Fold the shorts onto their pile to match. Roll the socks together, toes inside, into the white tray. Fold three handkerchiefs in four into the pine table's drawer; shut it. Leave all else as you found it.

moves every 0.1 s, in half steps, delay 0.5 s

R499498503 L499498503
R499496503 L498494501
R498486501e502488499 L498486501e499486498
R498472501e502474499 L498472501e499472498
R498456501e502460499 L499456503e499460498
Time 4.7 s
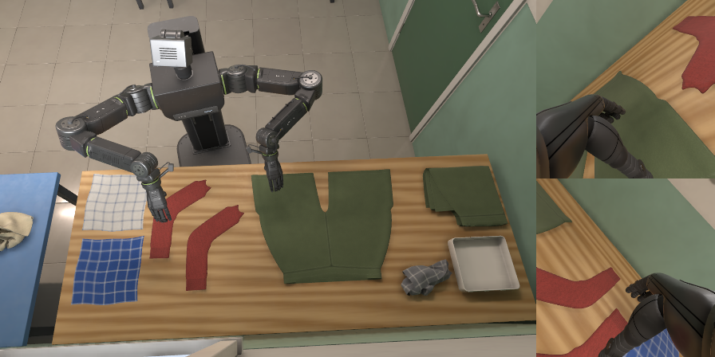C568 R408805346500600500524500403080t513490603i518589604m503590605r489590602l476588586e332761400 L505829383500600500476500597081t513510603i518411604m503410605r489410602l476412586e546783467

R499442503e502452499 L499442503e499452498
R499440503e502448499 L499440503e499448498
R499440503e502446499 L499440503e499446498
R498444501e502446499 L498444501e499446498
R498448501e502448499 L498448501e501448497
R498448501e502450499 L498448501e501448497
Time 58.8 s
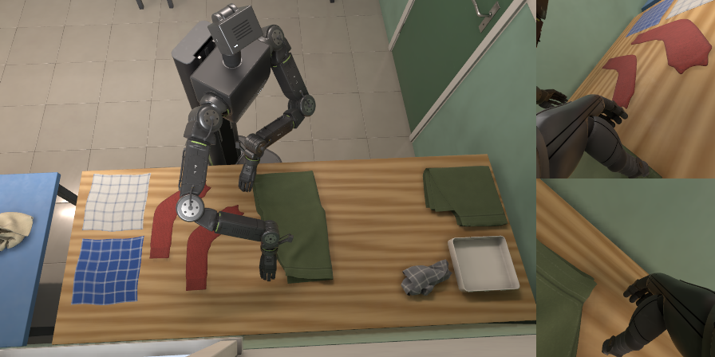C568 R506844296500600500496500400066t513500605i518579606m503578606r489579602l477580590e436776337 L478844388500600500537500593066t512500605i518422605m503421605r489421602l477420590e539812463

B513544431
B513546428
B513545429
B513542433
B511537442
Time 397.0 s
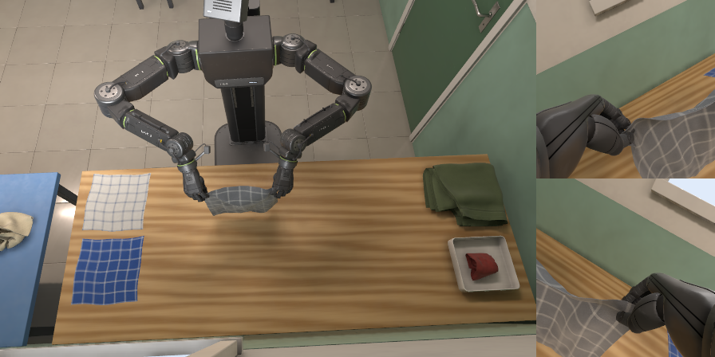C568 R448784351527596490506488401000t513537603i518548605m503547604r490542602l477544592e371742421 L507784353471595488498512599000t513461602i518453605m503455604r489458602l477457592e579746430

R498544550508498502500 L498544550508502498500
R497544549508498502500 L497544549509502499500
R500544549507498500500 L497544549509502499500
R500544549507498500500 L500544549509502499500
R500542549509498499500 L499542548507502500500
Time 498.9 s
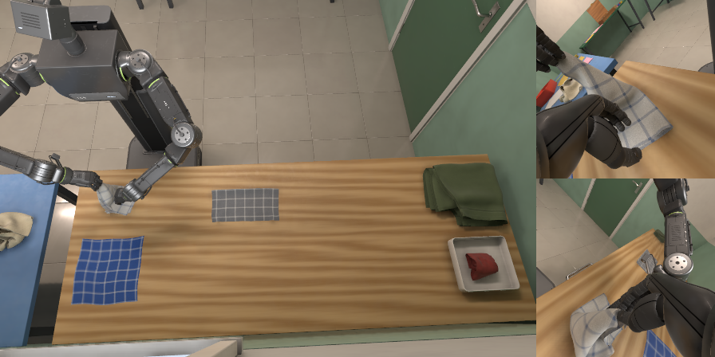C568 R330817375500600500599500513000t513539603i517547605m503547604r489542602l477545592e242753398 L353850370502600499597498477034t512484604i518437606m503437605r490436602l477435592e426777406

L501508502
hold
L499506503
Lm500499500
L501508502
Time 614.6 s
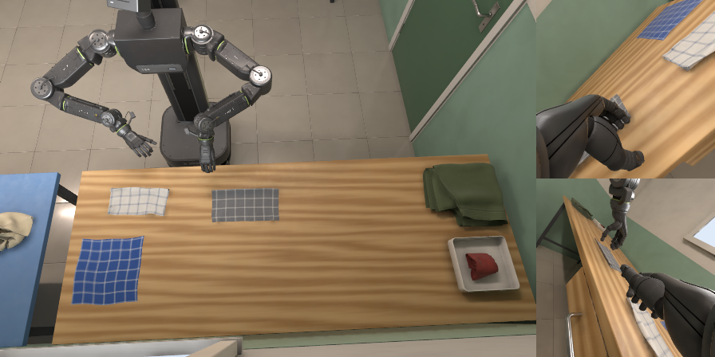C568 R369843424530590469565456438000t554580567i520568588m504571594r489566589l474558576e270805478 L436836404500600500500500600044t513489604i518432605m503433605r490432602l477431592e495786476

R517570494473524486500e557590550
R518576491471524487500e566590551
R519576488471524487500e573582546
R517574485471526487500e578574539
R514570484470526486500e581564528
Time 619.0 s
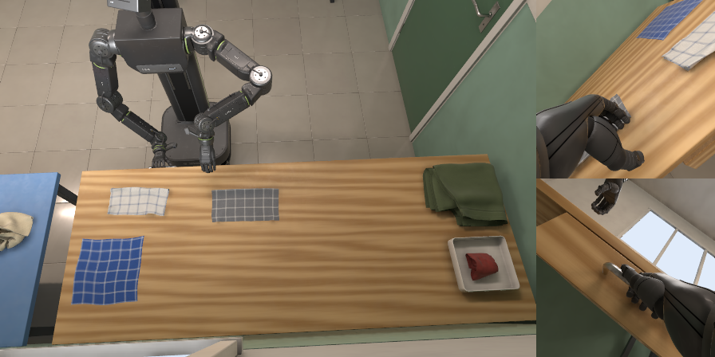C568 R376890417520546414511411455000t554581566i520568588m504571594r489566589l473559577e309850498 L437836404500600500500500600044t513489604i518432605m503433605r490432602l477431592e495786476

R496502540508510502500t501497503
R498504543506508501500
R498504546503508501500m500499499
R497504549501506502500l501497499
R498504553t500497504
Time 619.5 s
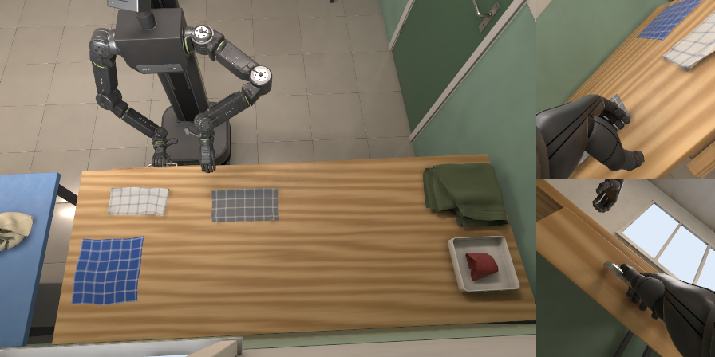C568 R375890423516553416510415448000t555581566i520568588m504571594r489566589l473558576e307851503 L437836404500600500500500600044t513489604i518432605m503433605r490432602l477431592e495786476

R497504556
R497504560
R498504562t499497504
R498504565
R498504565
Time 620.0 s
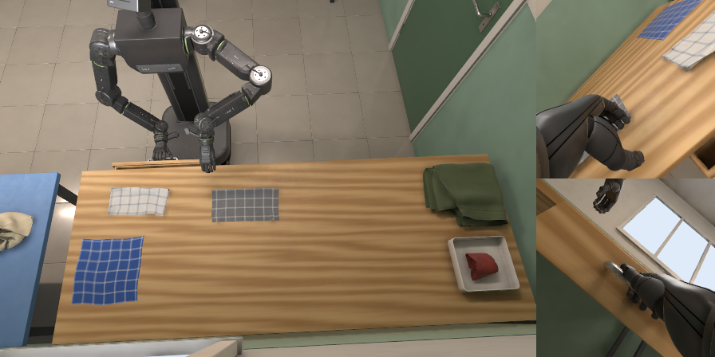C568 R375890430514556418509417445000t555581566i520568588m504570593r489566589l473558577e306851508 L437836404500600500500500600044t513489604i518432605m503433605r490432602l477431592e495786476

R498504565t500496504
R498504562t500496505
R497506560e505500546
R498506558t499497504e507500550
R498506553
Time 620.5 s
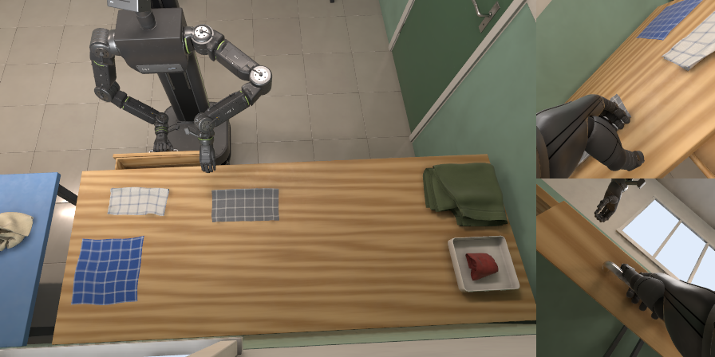C568 R374890442514556418509417445000t554581566i520568588m504570593r489566589l473558576e303851515 L437836404500600500500500600044t513489604i518432605m503433605r490432602l477431592e495786476

R499506548t499497505
R497506542t500497505e509500537
R499506536t501497505e511500540
R498506527t500497505e512500535
Rt501496505
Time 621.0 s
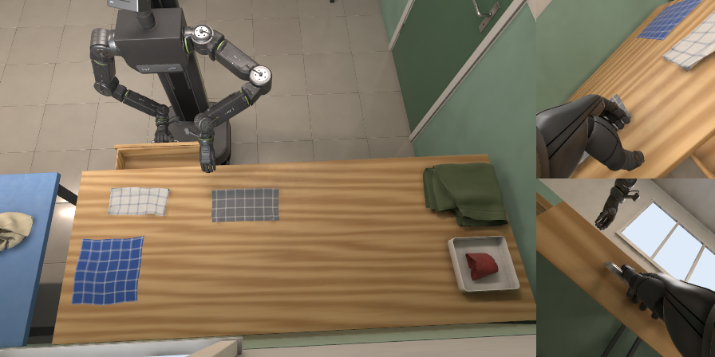C568 R374890455514556418509417444000t553581566i520568588m504570593r489566589l473557576e301850523 L437836404500600500500500600044t513489604i518432605m503433605r490432602l477431592e495786476

Rt501496505
hold
Rt501496505
hold
Rt501495505
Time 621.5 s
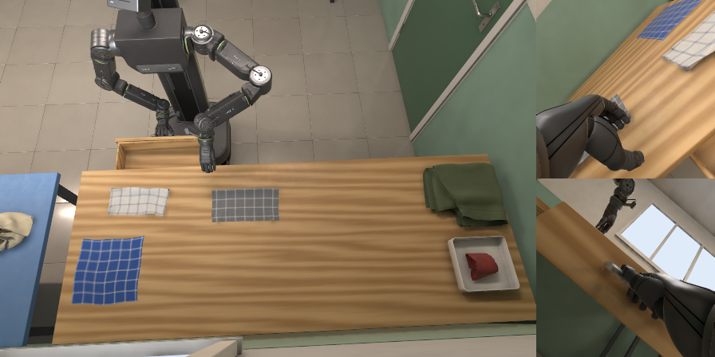C568 R374890463514556418509417445000t553581567i520568588m504570593r489566589l473558576e301849531 L437836404500600500500500600044t513489604i518432605m503433605r490432602l477431592e495786476

R499504506
R499504510
R499504514
R499504517
R500504519
R500504519t502496505
R499504517l501498499
R499504514e510500520
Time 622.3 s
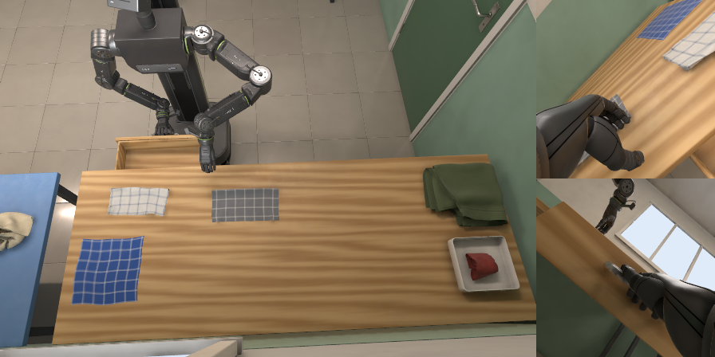C568 R374890464514556418508417444000t553580567i520568588m504570593r489566589l473558576e301849531 L436836404500600500500500600044t513489604i518432605m503433605r490432602l477431592e495786476

R499504510t502496504
Rt502495504
hold
Rt503495504
Rt503495504
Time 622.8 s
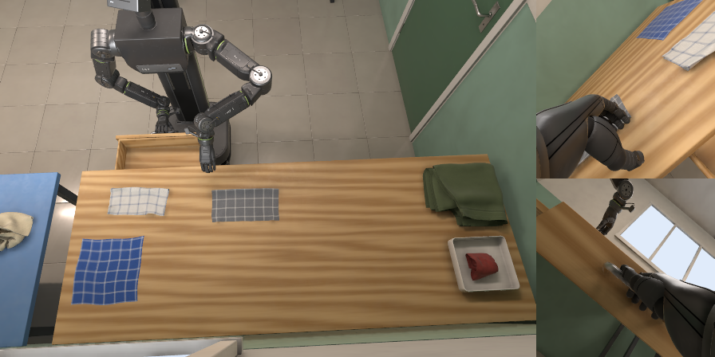C568 R374890467514556418508417445000t554580568i520568588m504570593r489566589l473558576e301849533 L436836404500600500500500600044t513489604i518432605m503433605r490432602l477431592e495786476

Rl501498500
R499504506t502496504
R499504510
R499504517l500498499
R499504522e510498520
R499504522e511496526
R499504522e512496528
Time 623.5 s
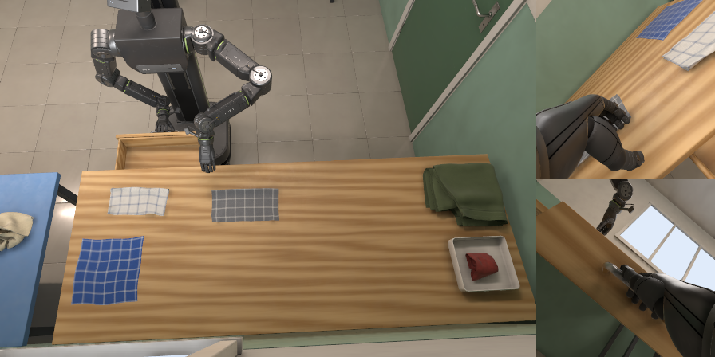C568 R373890468514556418508417445000t554580567i520568588m504570593r489566589l474558576e301849535 L436836404500600500500500600044t513489604i518432605m503433605r490432602l477431592e495786476

R499504517e512498523
hold
hold
hold
R500504507t502496503
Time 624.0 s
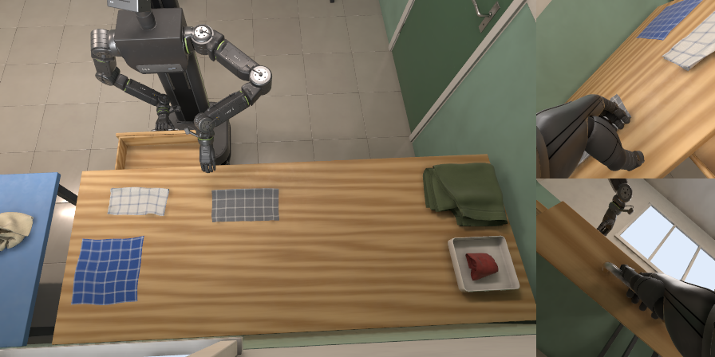C568 R373890470514556418508417445000t554580567i520568588m504570593r489566589l474558577e302848537 L436836404500600500500500600044t513489604i518432605m503433605r490432602l477431592e495786476

R499504514
R499502522
R499502524
R499502522l500497499
R500504519
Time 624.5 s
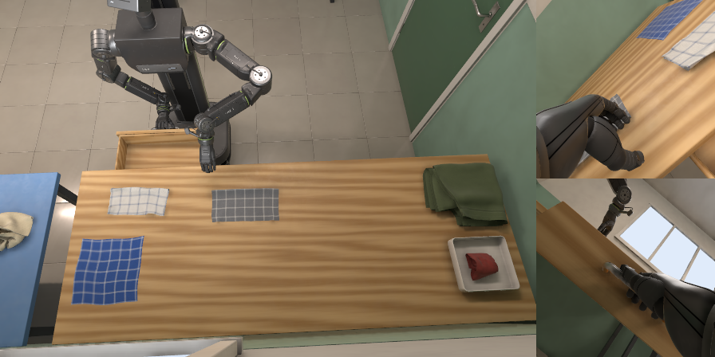C568 R373890472514556418508417445000t554580567i520568588m504570593r489566589l473558577e302847539 L437836404500600500500500600044t513489604i518432605m503433605r490432602l477431592e495786476

hold
Rt502497504l500498499
hold
Rt503496503
Rt503496503
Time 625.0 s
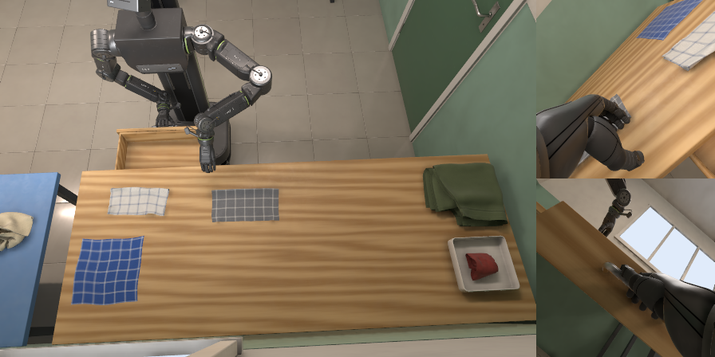C568 R373890476513556418508417445000t554580567i520568588m504570593r489566589l473557576e302847541 L436836404500600500500500600044t513489604i518432605m503433605r490432602l477431592e495786476

hold
R500502500496502500500
R499504494490498499500e511504503
R500504488483492499500
R499504484477488498500
R499502484477488498500t502496503m500501501l501499500
R500496488483490499500m500502501
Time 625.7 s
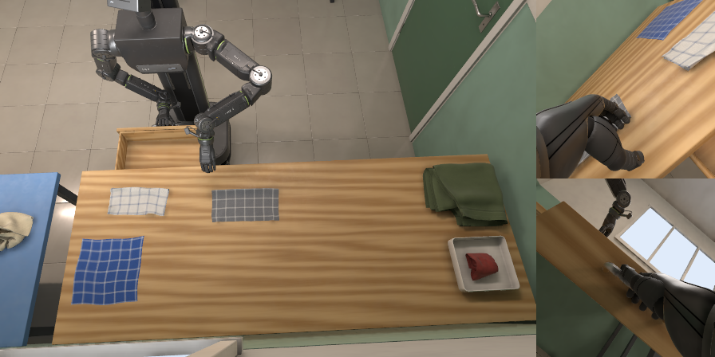C568 R373890477514556418509417445000t554581567i520568588m504570593r489566589l473558576e302847541 L436836404500600500500500600044t513489604i518432605m503433605r490432602l477431592e495786476

R499482494490494499500l501501501e495498496
R499466498m500503501l500501501
R497446499503500501500
R497426502511498503500t499502498l499501500
R493410500520496506500t498504497
